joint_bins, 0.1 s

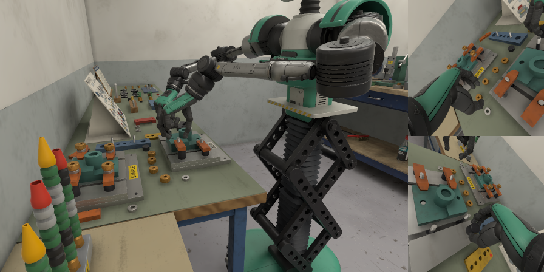R joints 56 67 -69 108 74 -42 -2, 482 -211 88, 4 3 -100, 75 65 5, 21, tips 16 29 124, 23 65 125, 6 65 125, -10 43 56, -22 42 51. L joints 75 43 -84 109 48 -64 53, 502 61 130, 0 0 -100, -94 35 0, 35, tips 15 -22 124, 24 -72 125, 7 -72 125, -10 -41 66, -22 -39 59. Torso joints 344. Base. Camera 650 775 381, -29 -90 -33, -95 32 -1

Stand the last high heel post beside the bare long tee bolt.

128 128 128 128 128 128 128 17 128 128 128 128 128 128 128 128 128 128 128 128 128 128 128 128 128 128 128 128 128 128 98 128 130 129 127 124 129 127 130 126 128 128 128 128 128 128 128 128 128 128
